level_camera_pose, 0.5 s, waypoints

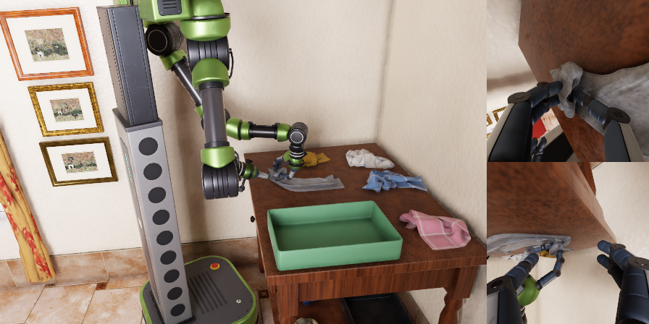R 25 718 1352, 40 56 72, -87 -1 49, 89, tips 0 -54 146, 12 52 147, -12 53 147. L 120 746 1430, -44 71 55, 45 70 -55, 16, tips 0 17 145, 12 -16 146, -12 -16 146. Base. Camera 1542, -2 43 90, 100 5 0
R506680588540556572413499549089t500500500i500500500m500500500 L530687608456571555545570445016t500500500i500500500m500500500 B500500500

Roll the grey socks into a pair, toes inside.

R506680588540556572413500549090 L532686605471588536556547431023t500503501i500496501m500496500
